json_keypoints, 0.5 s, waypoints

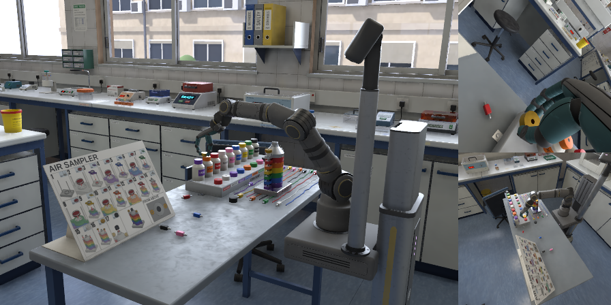R 586 64 191, 0 0 -100, 100 5 0, 20, tips 13 22 104, 18 54 105, 3 56 105. Base. Camera -365 1462 606, 50 -83 -24, -86 -52 1
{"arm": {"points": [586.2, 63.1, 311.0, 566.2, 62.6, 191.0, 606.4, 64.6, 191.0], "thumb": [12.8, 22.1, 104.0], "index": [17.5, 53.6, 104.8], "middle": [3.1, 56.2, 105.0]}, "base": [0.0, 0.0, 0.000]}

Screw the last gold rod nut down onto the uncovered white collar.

{"arm": {"points": [480.1, -110.7, 352.8, 467.0, -112.1, 232.8, 492.3, -108.8, 232.8], "thumb": [14.1, 38.9, 99.0], "index": [17.0, 44.5, 101.8], "middle": [3.9, 48.9, 102.6]}, "base": [-0.1, -0.1, 0.000]}
